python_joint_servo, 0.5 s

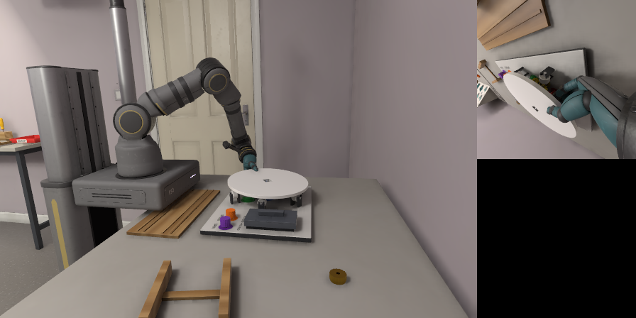R joints -21 57 35 104 -81 98 -21, 391 121 70, 51 -84 21, 6 -21 -98, 3, tips 13 33 103, 19 48 104, 4 48 104. Torso joints 581. Base. Camera 570 -766 319, -25 94 -22, 97 25 -5
arm.servo_j([-0.368, 1.001, 0.615, 1.820, -1.409, 1.707, -0.362])
arm.gripper.move(0.003)
arm.move_thumb(0.013, 0.033, 0.103)
arm.move_index(0.019, 0.048, 0.104)
arm.move_middle(0.004, 0.048, 0.104)
torso.move(0.581)
base.move(0.000, 0.000, 0.000)

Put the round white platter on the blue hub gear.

arm.servo_j([-0.335, 0.990, 0.640, 1.821, -1.386, 1.654, -0.353])
arm.gripper.move(0.000)
arm.move_thumb(0.016, 0.061, 0.086)
arm.move_index(0.018, 0.040, 0.101)
arm.move_middle(0.004, 0.038, 0.099)
